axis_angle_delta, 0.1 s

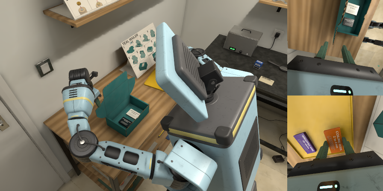R 606 -545 843, -1 -1 -100, 98 18 -1, 44. L 594 146 1059, 0 -21 -98, -100 -1 0, 45. Base. Camera 0 549 1802, 40 -57 -72, -81 -58 1

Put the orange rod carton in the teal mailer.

right position: -0.9 2.5 3.0; rotation: 0.01 0.01 -1.00 7.8; gripper: 4.2
left position: -0.1 0.0 0.0; rotation: -0.01 -1.00 0.00 0.1
base: 0.0 0.0 0.0
